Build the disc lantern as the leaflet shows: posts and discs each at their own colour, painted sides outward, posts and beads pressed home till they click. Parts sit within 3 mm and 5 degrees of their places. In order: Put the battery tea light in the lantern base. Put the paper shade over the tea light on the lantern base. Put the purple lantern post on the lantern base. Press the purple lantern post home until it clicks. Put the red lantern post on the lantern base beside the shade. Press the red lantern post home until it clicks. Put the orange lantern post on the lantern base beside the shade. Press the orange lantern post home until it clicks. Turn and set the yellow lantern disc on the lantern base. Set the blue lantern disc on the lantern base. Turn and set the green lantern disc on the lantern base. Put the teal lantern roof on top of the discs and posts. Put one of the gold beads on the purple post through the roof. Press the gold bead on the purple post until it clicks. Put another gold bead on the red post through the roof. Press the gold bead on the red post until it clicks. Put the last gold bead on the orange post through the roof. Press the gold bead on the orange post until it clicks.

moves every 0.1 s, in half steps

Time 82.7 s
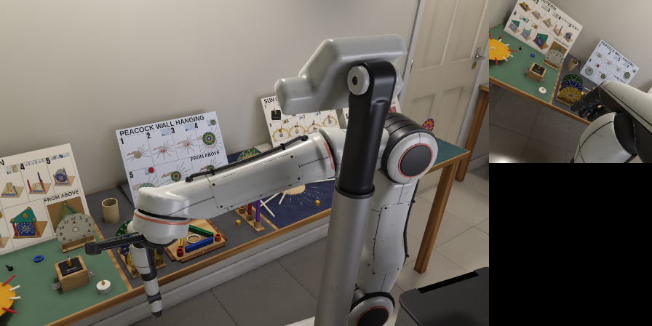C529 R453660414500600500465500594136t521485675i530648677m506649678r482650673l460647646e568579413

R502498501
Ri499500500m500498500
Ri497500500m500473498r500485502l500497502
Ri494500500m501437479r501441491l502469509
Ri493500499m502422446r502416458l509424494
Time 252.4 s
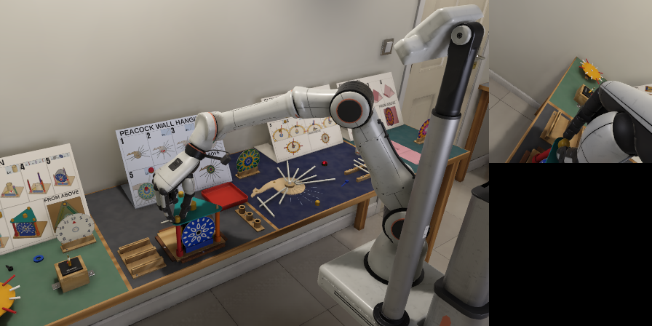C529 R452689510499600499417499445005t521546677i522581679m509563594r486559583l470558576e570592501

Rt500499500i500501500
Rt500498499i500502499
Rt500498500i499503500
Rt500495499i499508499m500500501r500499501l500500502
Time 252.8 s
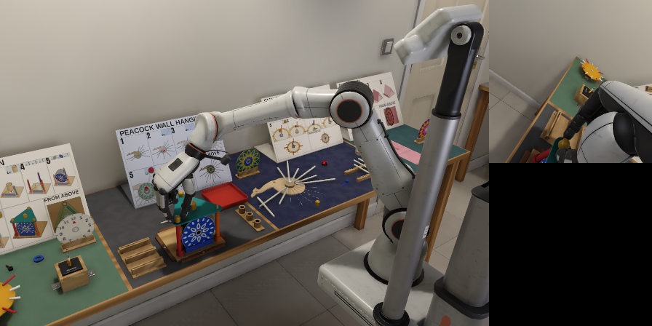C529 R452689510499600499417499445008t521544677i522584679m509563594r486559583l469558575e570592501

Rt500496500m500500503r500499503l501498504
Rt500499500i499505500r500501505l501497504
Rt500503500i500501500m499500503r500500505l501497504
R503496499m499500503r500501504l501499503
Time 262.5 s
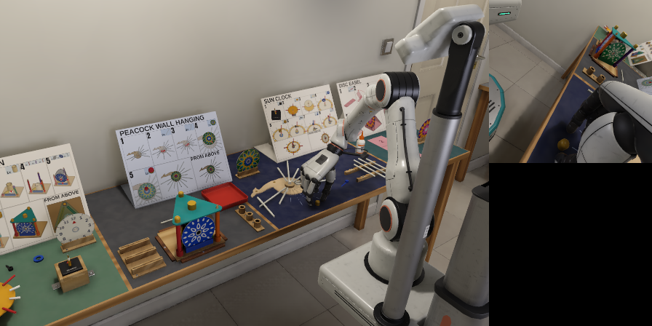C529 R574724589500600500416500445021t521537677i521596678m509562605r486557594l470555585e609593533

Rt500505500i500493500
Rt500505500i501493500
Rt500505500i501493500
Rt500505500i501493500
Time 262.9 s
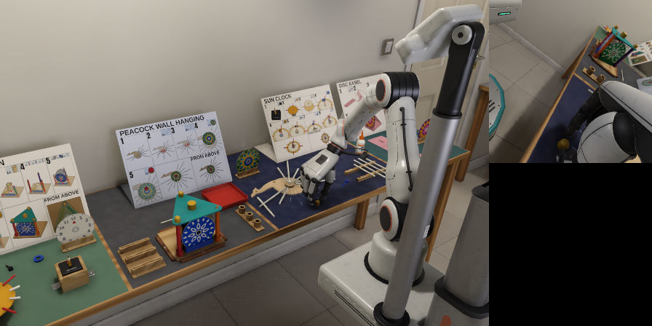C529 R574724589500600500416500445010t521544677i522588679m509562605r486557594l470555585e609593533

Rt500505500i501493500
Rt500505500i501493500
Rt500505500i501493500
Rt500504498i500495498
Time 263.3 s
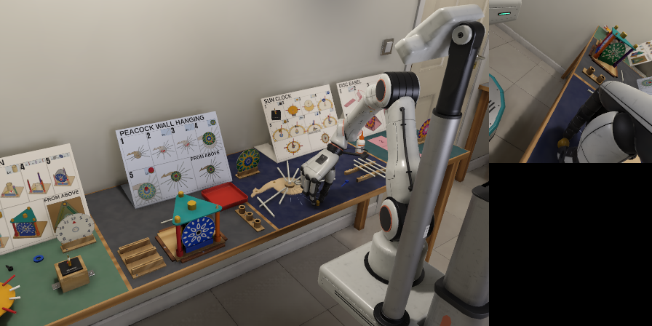C529 R574724589500600500416500445004t521547677i523582680m509562605r486557594l470555585e609593533

Rt501508497i501492496m500500496r500501497l500501497
Rt501512496i502489495m500499495r500500496l501500496
Rr500500496l501501496
Rm500500495r500500496l501501496
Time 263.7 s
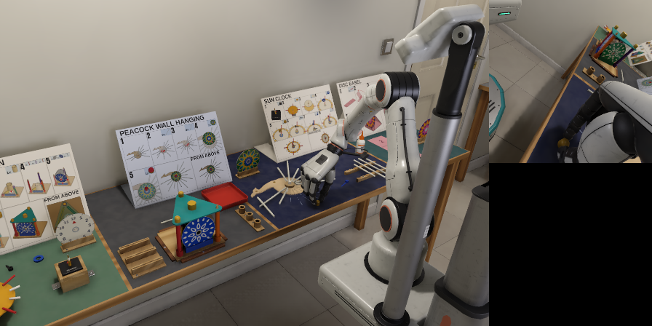C529 R575724589500600500416500445002t521548677i523581678m509561601r486557590l470556581e609593533

Ri501490497m500500495r500500496
Rr500500496l500501497
R501494498t501510497i501491497m500500496r500501496l500501497
R501470498t501509498i501492498m500500496r499501496l500501497
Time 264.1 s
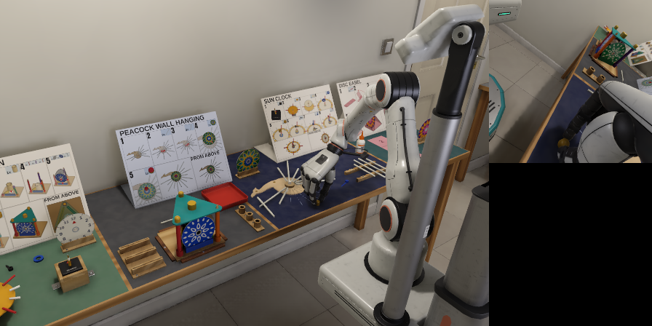C529 R575724589500600500416500445003t521548677i523581678m509562596r486557585l470557577e609593533

R496444495t501508498i501493498m500500496r499501496l500501497
R472430481m500500496r499501497l500501497
R445430463m500501497r500502498
R426438452t501507498i501494498m500502498
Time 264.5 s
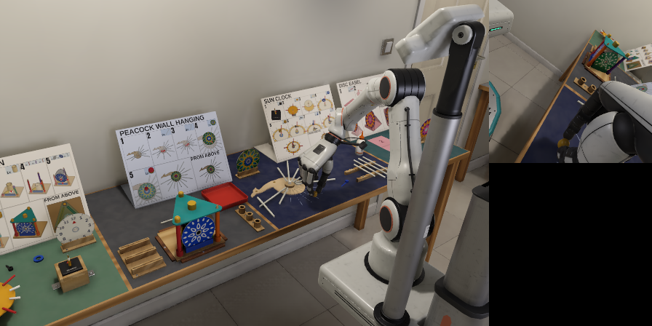C529 R568710585500600500416500445003t521547677i523581678m509562591r486558581l469559573e608588523

R419448448r500502499
R415452444
R414454444m500500501r499501500l501500501
R414454444
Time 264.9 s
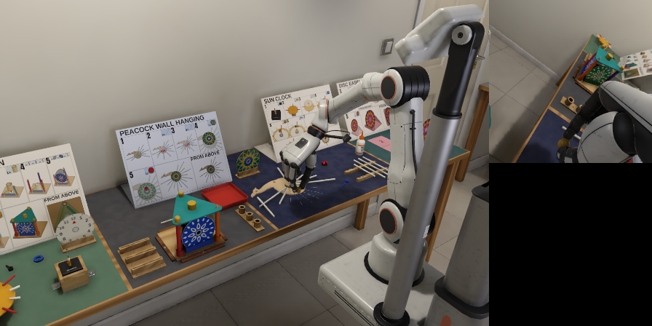C529 R550699573501600501416501445004t521547677i523581678m509564590r486560580l469559573e605583511

R416454445
R414454444
R414454444
R416454445
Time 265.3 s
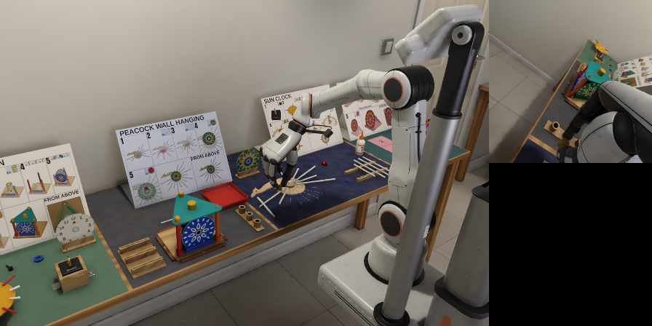C529 R532690561502600500416501445004t521547677i523581678m510564591r485560581l469559574e603581503

R415452447
R416454445
R416454445
R414454444m500499501r500500501
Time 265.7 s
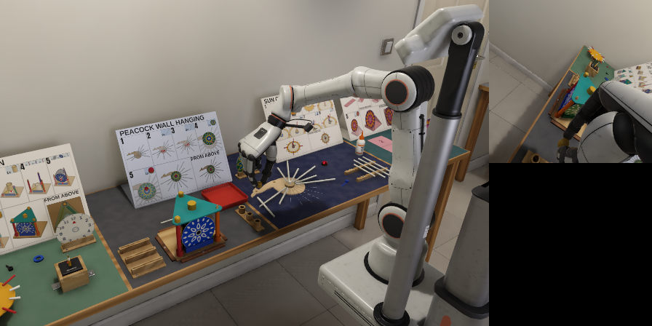C529 R513680549502600500416502445004t521547677i523581678m510564591r485560581l469559574e602581499

R413452446499500504500
R415454447
R415458447i501494498
R412468445
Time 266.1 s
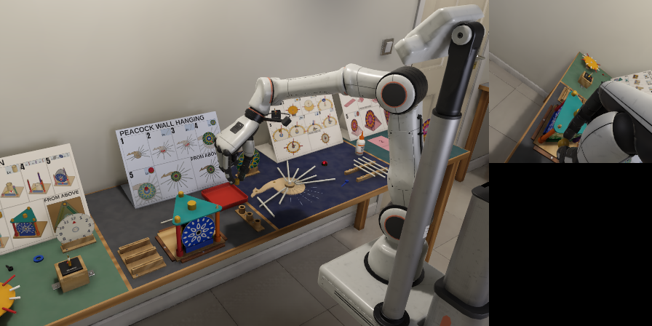C529 R494670537501600501416502445003t521547677i523581678m510563592r486560582l469559574e597581498

R418488447
R443534463
R472574484
R492580494
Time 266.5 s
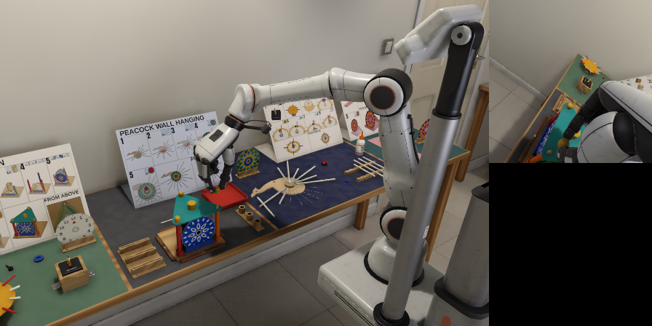C529 R481676529502600501417502445003t521548677i523581678m510563592r486560582l469559574e590583500

R500560500
R503532502
R503510502
hold
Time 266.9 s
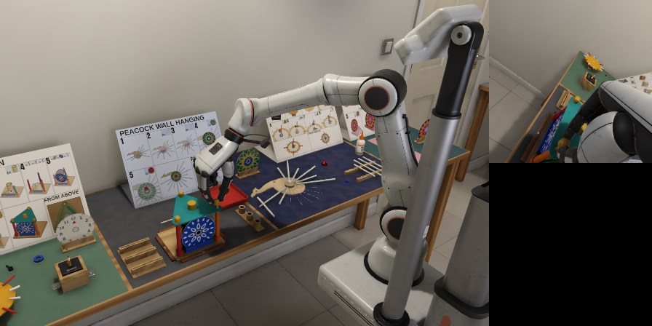C529 R480685529500600500416500445003t521548677i523581678m510563592r486560582l469559574e588584501

hold
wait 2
R504498501
hold
hold
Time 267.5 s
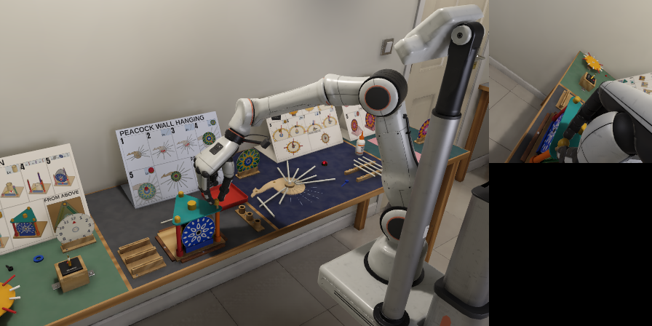C529 R480685529500600500416500445003t521548677i523581678m510563592r486560582l469559574e588584501

hold
R505500503
R508502506
hold
hold
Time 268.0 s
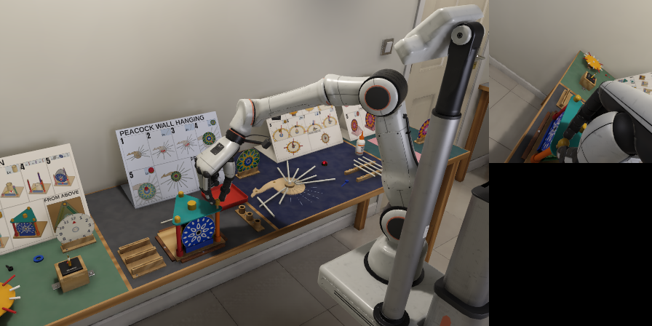C529 R481685530500600500416500445003t521548677i523581678m510563592r486560582l469559574e588584501

hold
R502502501
R502508501
R503510499
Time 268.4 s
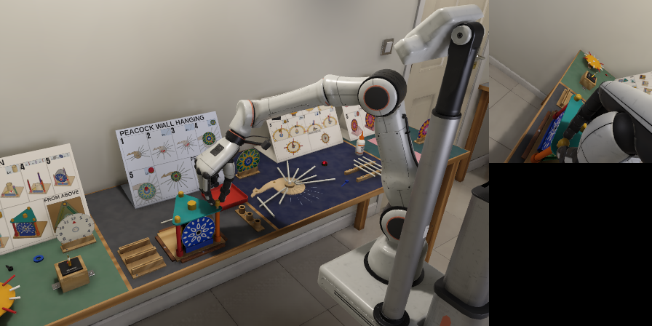C529 R481687530500600500416500445003t521548677i523581678m510563592r486560582l469559574e588584501

R503508499
R503506499
R503506499
hold
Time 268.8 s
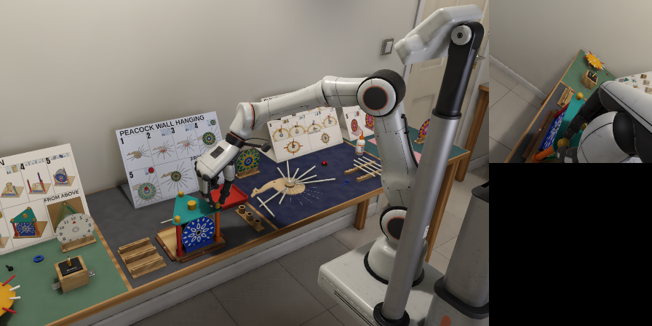C529 R481688530500600500416500445003t522547677i523581678m510563592r486560582l469559574e587584502

R504500501
hold
hold
Rt501505499i501496499
Rt500502500i500499500
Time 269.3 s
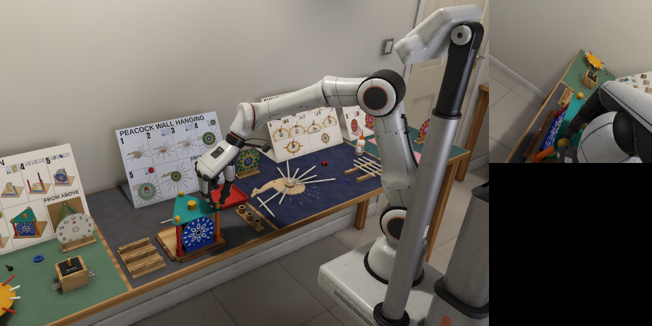C529 R481689530500600500416500445003t522548677i523582678m510563592r486560582l469559574e587584502

Rt500499500i500501500
Rt500499500
Rt500498500i500502500
Rt500497500i500502500
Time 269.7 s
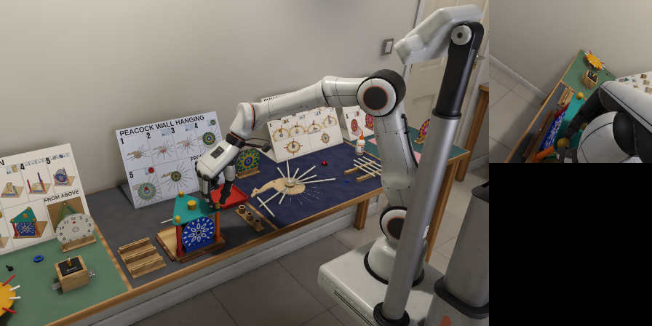C529 R481688530500600500416500445006t522546677i523583678m510563592r486560582l469559574e587584502

Rt500497500i499503500
Rt500499500i499504500m500500503r500499502l500499502
Rm500497505r500498506
Rt500501500m500497506r500499505l501496505
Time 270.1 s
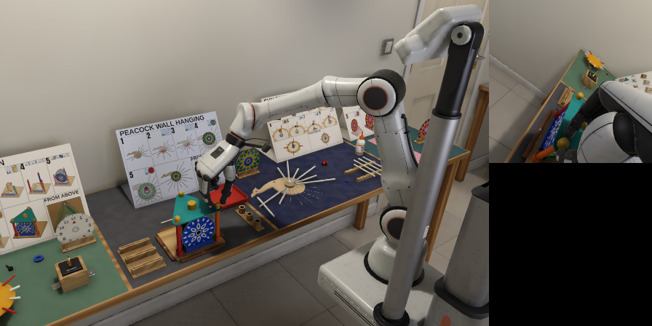C529 R481689530500600500416500445010t522544677i522587678m510562595r486559584l469558576e587584502

R501496498m499497506r500500505l501497505
R499490497m499500503r500501504l501498505
R498484499m499500503r500500503
R498486499m500501503r500500503l501500503
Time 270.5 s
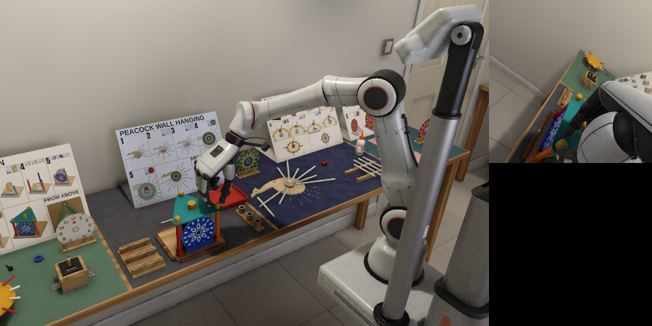C529 R481687530500600500416500445009t522544677i522588679m509560600r486559590l470555581e587584501

R501492498
Rm500501503r500499502l500500502
Rm500501502l500501502
Rt500504500i500496500m500502503r500499502
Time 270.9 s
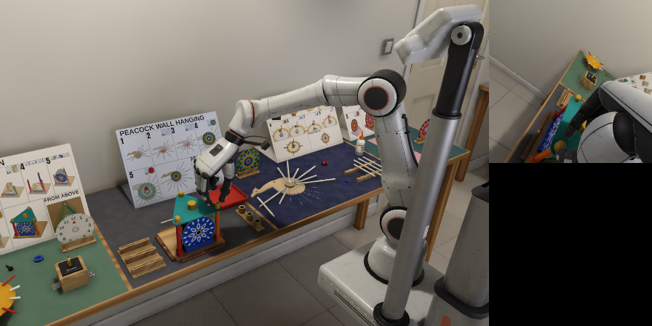C529 R480686529500600500416500445009t522544677i522588679m509561604r486558593l470555584e587584501

Rt500506500i501494500r500499501
Rt500506500i501493500
Rt500506500i501493500
Rt499501500i500494500
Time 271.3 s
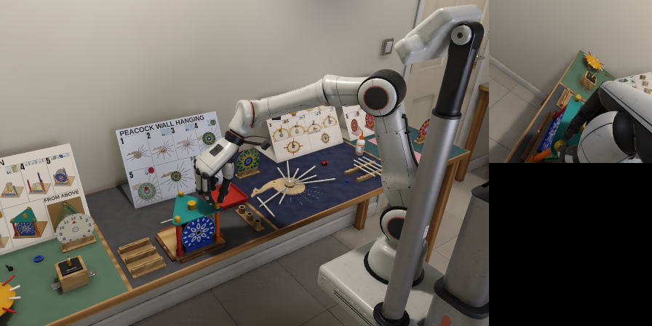C529 R481686530500600500416500445000t522550677i523580679m509562606r486557594l470556585e587584501

Ri500493500
Rt500504499i500496499
Rt501509497i501494497m500500497r500500498l500500498
Rm500500496r500501496l500500497
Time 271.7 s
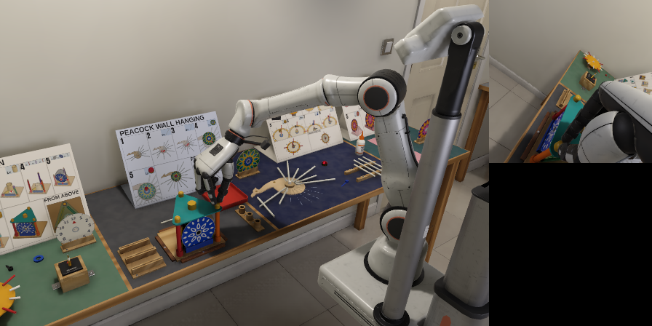C529 R480686529500600500416500445000t521554676i524573678m509562604r486557593l469556584e588584501

Rt501510498i501494498m500500495r500500496l501500496
Rr500501497l501501497
Rt500508499i501492498m500500497r500501497
Rt501509498i502492497l500501498
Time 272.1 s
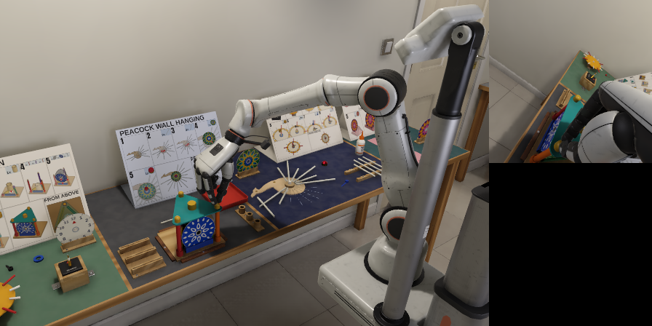C529 R480686529500600500416500445000t521557676i524573678m509562600r486558588l470557580e588584501

R503502499t501510497i502491496m500500497r500500498
R502508501t501511496i502489496r500500498l500500498
R503514499t501511496m500500498
R503520499t501512496i502487496m500500498r500501498l501500498
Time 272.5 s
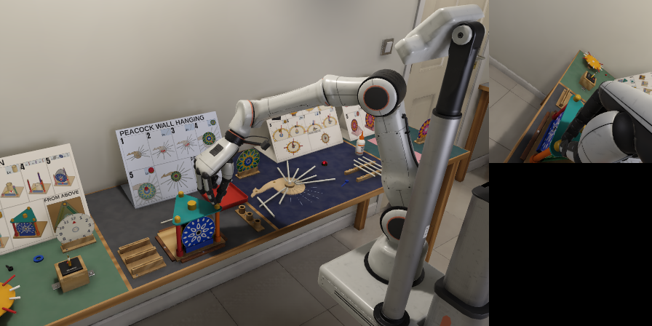C529 R480686530500600500416500445000t521557676i524573678m509562597r486558586l469557578e587584501

R503524499t501513496i502486495
Rt501514496i502486495m500500498r499501498
Rt502515495i502485494l500501499
Rt502516495i503484494m500501498r499501498l500501499
Rt502517494i503483493r500501498l500501499
R503518499l500500499
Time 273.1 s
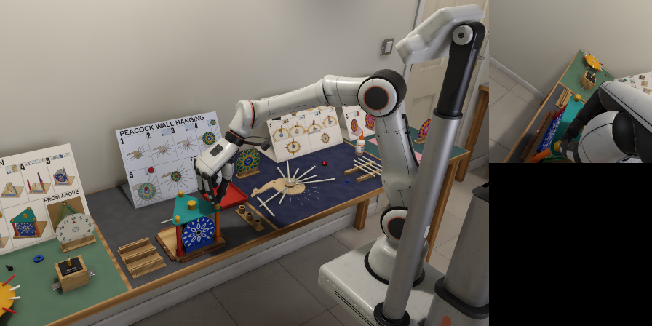C529 R480687530500600500416500445000t521557676i524573678m509563594r486560583l469558576e587584501

R503496499t501508496i501493496m500499502r500499501l501499501
R507470500t501491500i499511500m500501505r500497505l500500504
R527442506t501483500i498519501m500499509r500496506l501498507
R554426513t501480502i498522501r500497505
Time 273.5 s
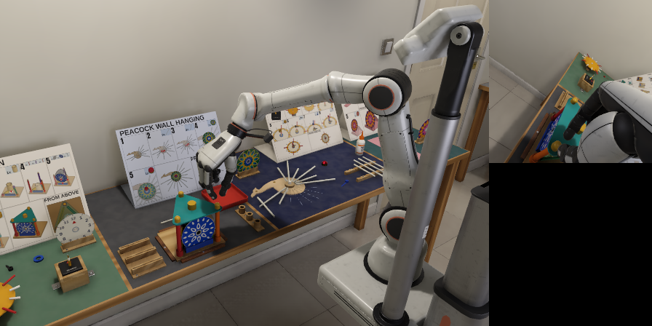C529 R484678531500600500416500445006t522547676i522586678m509563601r486556589l469557581e590583500

R579440520t499485501m500498506r500500503l501498504
R594458522m500500503r500500503l500500502
R598470523t500497500r500501502l500500502
R595472524t500499500r500501502
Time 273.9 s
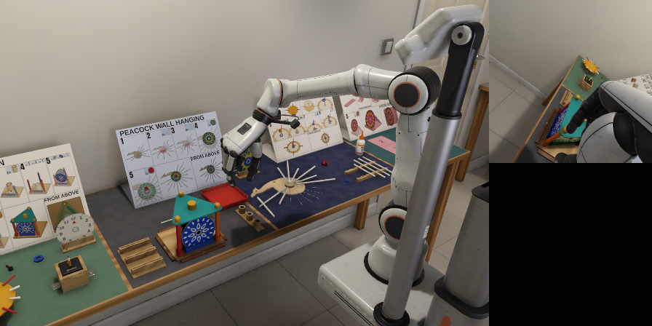C529 R503669535498600501416499445022t521536677i522596678m509562605r486556592l469556584e604580493

R573480518r500501502
R550488512
R527494506
hold
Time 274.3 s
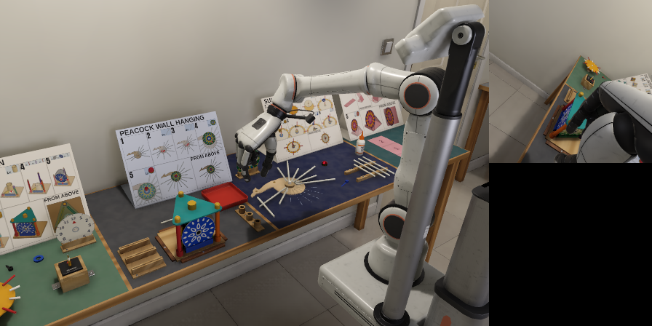C529 R512667538499600500416499445023t521536677i522597678m509562605r486557594l469556585e609579489

hold
hold
hold
hold
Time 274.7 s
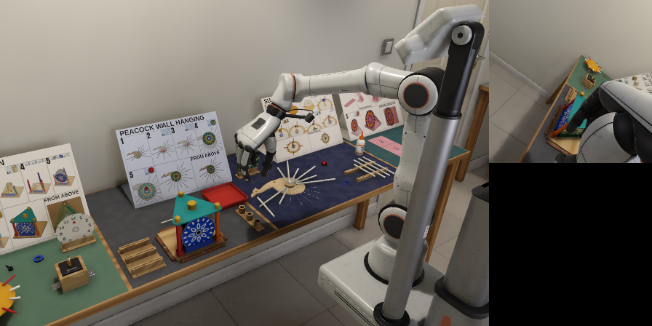C529 R512667538500600500416500445023t521536677i522597678m509562605r486557594l469556585e609579490

hold
hold
hold
hold
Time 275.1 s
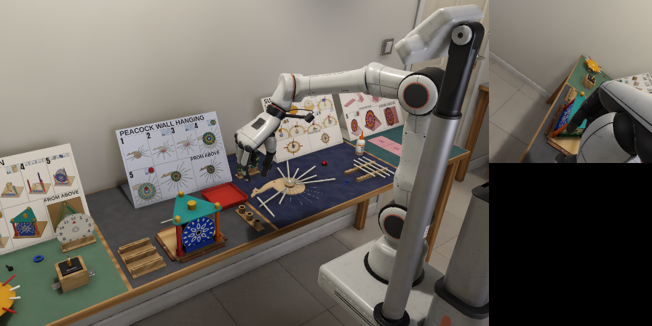C529 R512667538500600500416500445023t521536677i522597678m509562605r486557594l469556585e609579490

hold
hold
hold
hold
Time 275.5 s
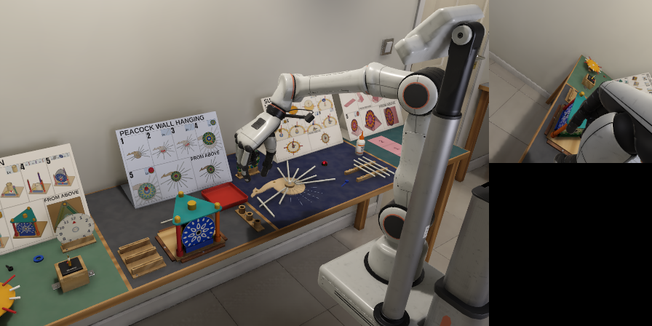C529 R512667538500600500416500445023t521536677i522597678m509562605r486557594l469556585e609579490

done
